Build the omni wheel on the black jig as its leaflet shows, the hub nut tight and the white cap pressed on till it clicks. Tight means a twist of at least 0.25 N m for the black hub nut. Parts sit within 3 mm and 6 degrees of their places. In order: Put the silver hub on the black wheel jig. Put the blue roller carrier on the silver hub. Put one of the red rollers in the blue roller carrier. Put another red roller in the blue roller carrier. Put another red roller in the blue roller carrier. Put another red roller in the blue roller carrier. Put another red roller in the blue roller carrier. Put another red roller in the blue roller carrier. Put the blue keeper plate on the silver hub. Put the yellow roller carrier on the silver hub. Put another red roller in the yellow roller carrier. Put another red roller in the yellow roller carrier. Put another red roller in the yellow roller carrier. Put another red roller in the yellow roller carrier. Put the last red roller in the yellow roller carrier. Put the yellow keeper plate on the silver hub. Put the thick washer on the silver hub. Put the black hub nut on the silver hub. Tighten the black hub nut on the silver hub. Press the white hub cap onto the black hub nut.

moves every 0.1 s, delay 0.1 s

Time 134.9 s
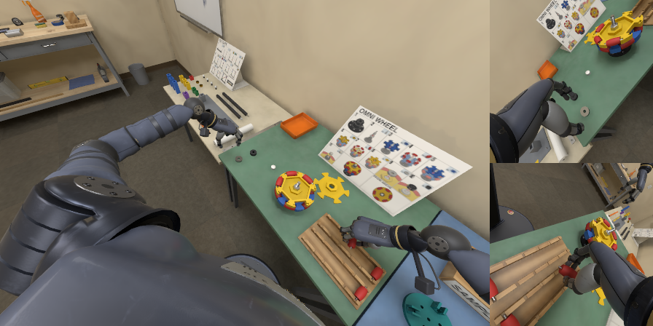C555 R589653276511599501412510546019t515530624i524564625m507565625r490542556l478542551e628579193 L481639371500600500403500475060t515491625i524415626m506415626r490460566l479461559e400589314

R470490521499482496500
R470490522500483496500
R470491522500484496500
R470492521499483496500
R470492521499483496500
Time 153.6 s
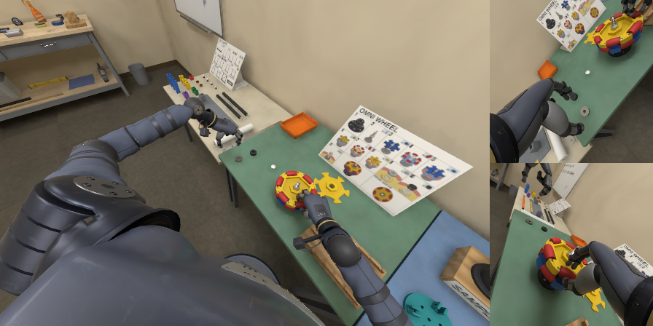C555 R553650306496591542492458590026t515526624i524567625m506567625r490543556l478542551e593623192 L481638371500600500403500475060t515491625i524415626m506415626r490460566l479461559e400589314

R530471515491500499500t500484500i500517500m500516500r500499503l500499503
R540486521489500499500r500498507l501498506
R546502523489500499500m500508500r500500504l500499503
R546513522490500499500m500503500r500500504l500500503
R543520521490500499500r500500502l500500502
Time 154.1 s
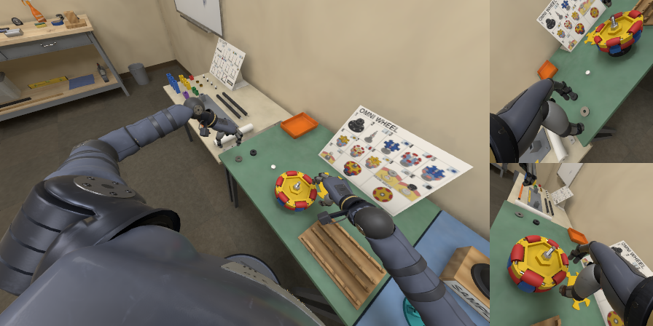C555 R570641314498597526491474596059t515510624i524584625m506584625r490541562l479540556e607613207 L481638371500600500403500475060t515491625i524415626m506415626r490460566l479461559e400589314

R540527520489501499500r500500502
R537531519490501499500
R531533516491500499500r500500502l500500501
R525531513492500499500r500499501
R517524509494500499500r500499501
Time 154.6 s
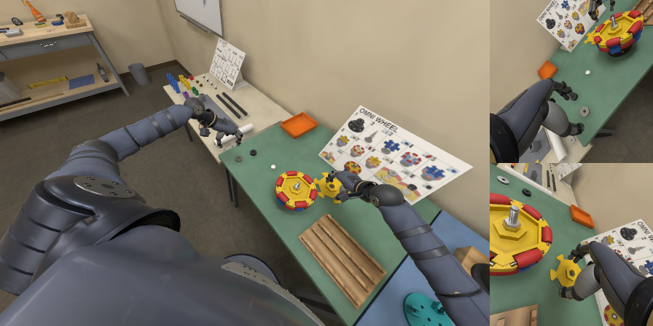C555 R591656324499600507492493599061t515509624i524585625m507585625r490541565l478540558e611608219 L481638371500600500403500475060t515491625i524415626m506415626r490460566l479461559e400589314

R510516505496500499500
R504508502l501499501
hold
hold
hold
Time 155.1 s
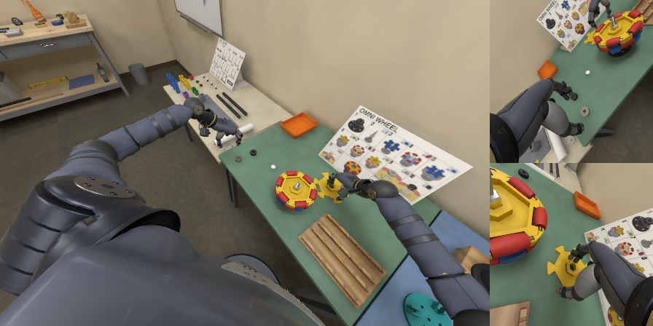C555 R596664327500600500491500600061t515509624i524585625m507585625r490540566l479539560e610608224 L481638371500600500403500475060t515491625i524415626m506415626r490460566l479461559e400589314

B504500500
B516500500
R501501501 B529500499
B535500496
B530500495
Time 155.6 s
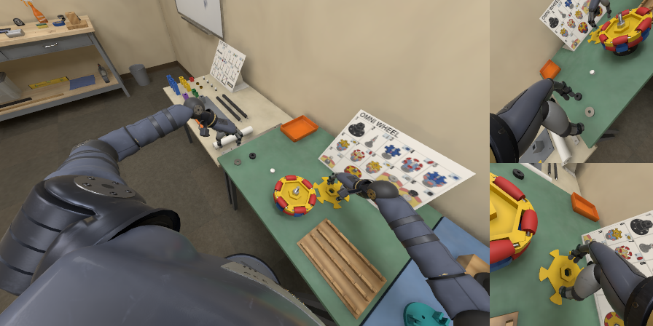C554 R597664327501600500492500600061t515509624i524585625m507585625r490540566l479539560e610608224 L482638372500600500403500475060t515491625i524415626m506415626r490460566l479461559e400589313

B516500496
hold
hold
hold
hold
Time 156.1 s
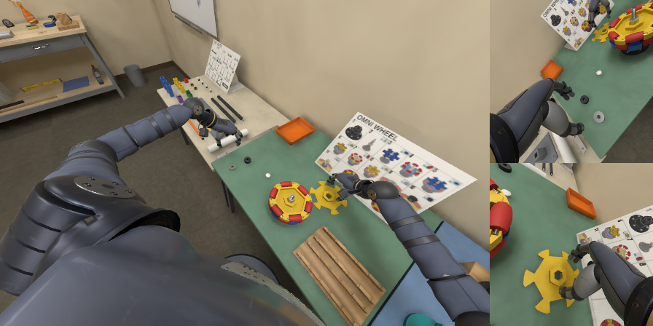C554 R596664327500600500492500600061t515509624i524585625m507585625r490540566l479539560e610608224 L481638371500600500403500475060t515491625i524415626m506415626r490460566l479461559e400588314

hold
hold
hold
hold
hold
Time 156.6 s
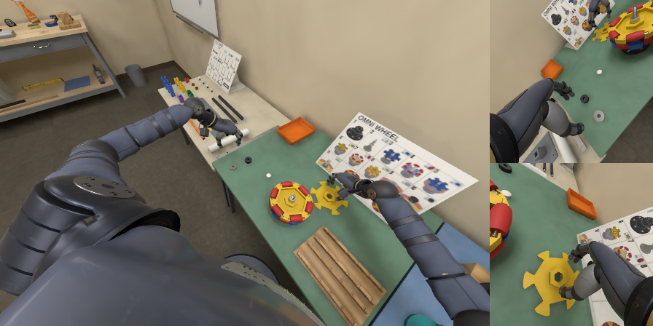C555 R596664327500600500492500600061t515509624i524585625m507585625r490540566l479539560e610608224 L481639371500600500403500475060t515491625i524415626m506415626r490460566l479461559e400589313

R500490500 L501511499
R501485502 L504524500
R501500502 L504535498
R500520500 L502541497
R499523499 L501544497
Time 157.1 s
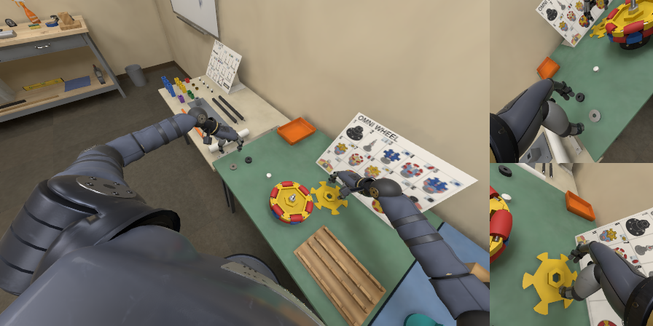C555 R596663327500600500492500600061t515509624i524585625m507585625r490540566l479539560e611607224 L483650370500600499403500476060t515491625i524415626m506415626r490460566l479461559e402593313

R500516499 L501543498
R500508500 L501539500
L500533500
R500500500 L499523499
L499515499
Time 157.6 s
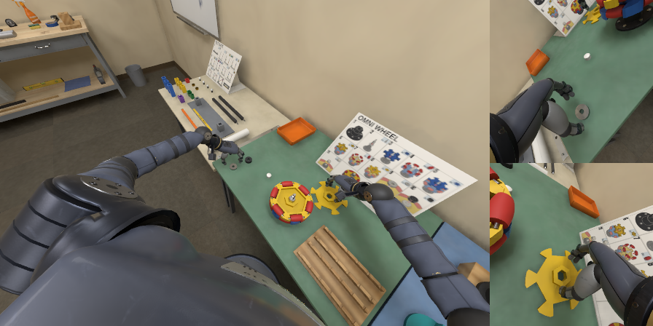C555 R596669327500600500492500600061t515509624i524585625m507585625r490540566l479539560e608609225 L483671370500600500403500476060t515491625i524415626m506415626r490460566l479461559e408602310

L500508499
hold
hold
hold
R500510499
R501519499
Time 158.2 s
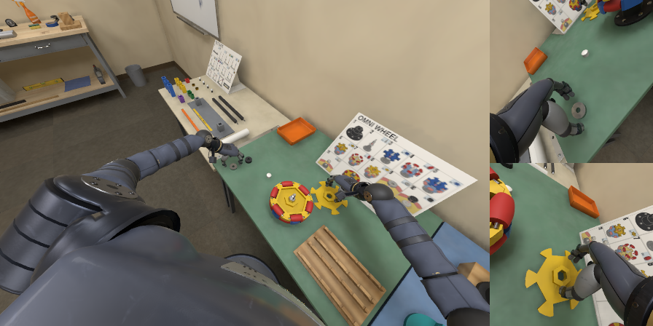C555 R596669327500600500492500600061t515509624i524585625m507585625r490540566l479539560e608609225 L483674370500600500403500476060t515491625i524415626m506415626r490460566l479461559e409604310

R501520499
R500516500t500505500i500496500m500496500
R499510500t500513500i500488500m500488500
R500504500i500488500m500488500
Rt500503500i500499500m500499500
